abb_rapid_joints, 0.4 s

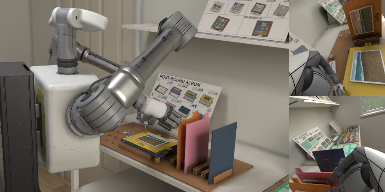R joints 128 9 -102 110 -100 99 31, 484 68 224, 74 20 -65, 29 -95 5, 13, tips 16 36 134, 25 65 135, 6 65 135, -11 66 132. L joints 65 99 -82 118 116 -32 -15, 524 408 104, -13 -17 -98, -80 60 0, 4, tips 17 -37 123, 19 -65 124, 7 -49 67, -11 -47 61. Torso joints 672. Base. Camera -233 -1168 697, 41 87 -26, 91 -42 3
T_ROB_R: MoveAbsJ [127.5,8.8,-102.0,109.7,-99.9,98.8,31.4], vmax, fine, tool0;
T_ROB_R: g_MoveTo 12.5;
T_ROB_R: Set_thumb [16.2,36.2,134.2];
T_ROB_R: Set_index [25.2,65.2,135.3];
T_ROB_R: Set_middle [6.0,64.8,134.8];
T_ROB_R: Set_ring [-10.9,65.8,131.5];
T_ROB_L: MoveAbsJ [65.1,98.6,-81.7,118.1,116.5,-32.4,-15.4], vmax, fine, tool0;
T_ROB_L: g_MoveTo 4.4;
T_ROB_L: Set_thumb [17.3,-36.6,122.6];
T_ROB_L: Set_index [18.8,-65.4,124.1];
T_ROB_L: Set_middle [7.1,-49.0,67.5];
T_ROB_L: Set_ring [-11.1,-46.7,60.6];
Set_torso [672.3];
Set_base [0.0,0.0,0.0];

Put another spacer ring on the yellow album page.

T_ROB_R: MoveAbsJ [127.6,8.8,-102.0,109.7,-99.8,98.9,31.4], vmax, fine, tool0;
T_ROB_R: g_MoveTo 12.7;
T_ROB_R: Set_thumb [16.1,36.2,134.3];
T_ROB_R: Set_middle [6.0,64.3,135.5];
T_ROB_L: MoveAbsJ [65.1,99.0,-81.9,119.3,115.2,-31.9,-14.0], vmax, fine, tool0;
T_ROB_L: g_MoveTo 0.0;
T_ROB_L: Set_thumb [17.7,-42.1,120.8];
T_ROB_L: Set_index [19.6,-59.6,121.5];
T_ROB_L: Set_middle [7.1,-49.0,67.4];
T_ROB_L: Set_ring [-11.0,-46.7,60.6];
Set_base [-0.1,0.0,0.0];
